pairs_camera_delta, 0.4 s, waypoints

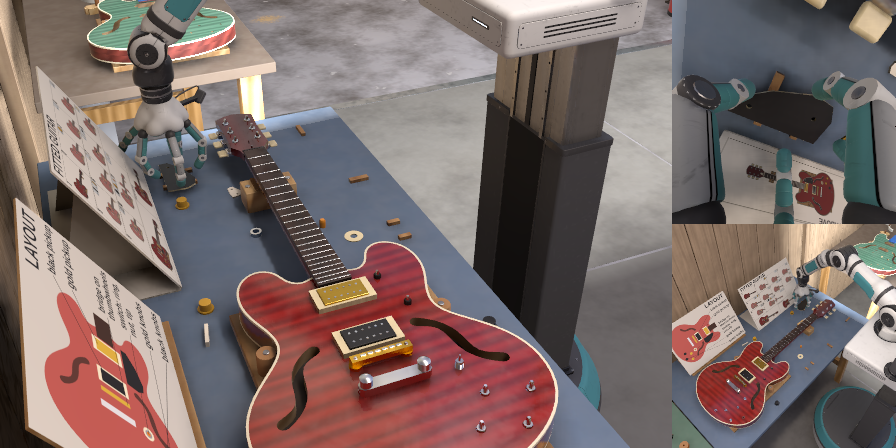R -337 -119 1547, 3 82 57, -13 56 -82, 88, tips 0 -57 147, 53 -17 147, 39 53 147, -19 27 147, -112 -36 130. Base. Camera 802, -3 -83 -56

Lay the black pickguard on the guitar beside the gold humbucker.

position x=+1 y=+20 z=+13 rotation rx=+0.0 ry=+0.0 rz=+0.1 grip=-1 thumb thumb_x=+0 thumb_y=+0 thumb_z=+0 index index_x=+0 index_y=+0 index_z=+0 middle middle_x=+0 middle_y=+0 middle_z=+0 ring ring_x=+0 ring_y=+0 ring_z=+0 little little_x=+0 little_y=+0 little_z=+0
